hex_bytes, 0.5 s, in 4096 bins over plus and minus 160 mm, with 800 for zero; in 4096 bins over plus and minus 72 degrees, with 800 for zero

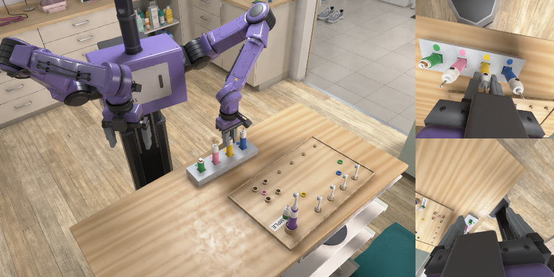R -254 638 734, 0 100 0, -99 0 13, 94. L 41 896 1018, 0 100 0, 81 0 58, 26. Base. Camera 1004, -3 65 76, 100 5 0

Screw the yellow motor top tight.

8008008008008008000008068028028007FE810FFF800800800
